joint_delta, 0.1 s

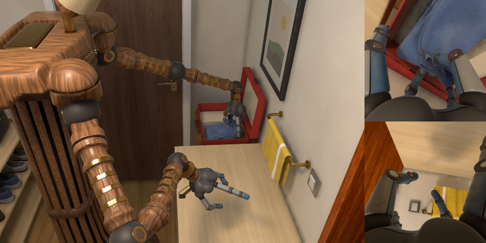R joints 70 67 -124 134 8 -75 27, 595 -227 289, 67 -1 -74, 43 81 38, 57, tips 0 -38 179, 146 0 157, 0 38 179, -146 0 158. L joints 38 61 -82 27 71 -63 -10, 816 540 105, 8 0 -100, -100 2 -8, 12, tips 0 29 176, 116 0 177, -4 -3 173, -116 0 177. Torso joints 549. Base. Camera 381 -1128 1341, 4 81 -58, 100 -5 -1

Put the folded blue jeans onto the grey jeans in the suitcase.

R501500500501500500500500t500499500i500500501m500500500r500500500 L500499498502495506506488t500484491i500500500m505520484r500500500 B500500500
